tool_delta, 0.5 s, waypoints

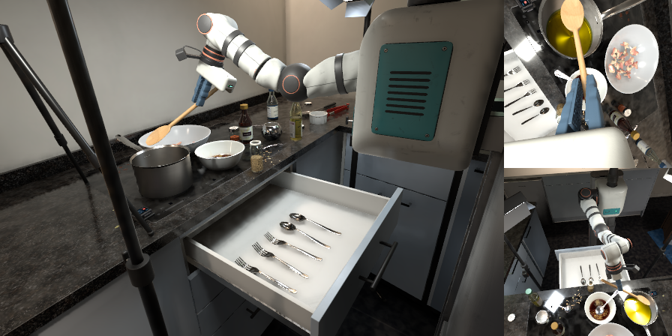R -175 160 858, -48 88 7, -63 -40 67, 10. Camera 598, -3 42 91, 100 7 0

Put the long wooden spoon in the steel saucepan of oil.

R530523499499485487490
